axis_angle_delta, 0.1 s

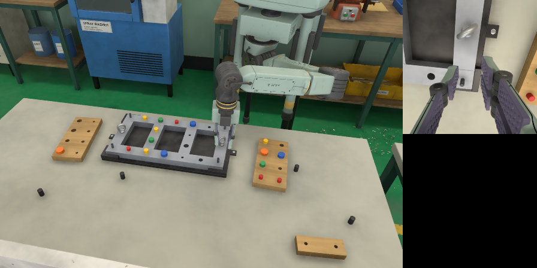R 653 35 103, 0 -1 -100, -39 92 -1, 30. Base. Camera 1380 324 806, -67 -34 -66, -46 89 1

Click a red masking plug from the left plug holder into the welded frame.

position: 1.1 5.4 -0.4; rotation: 0.94 -0.27 0.22 0.4
base: 0.0 0.0 0.0
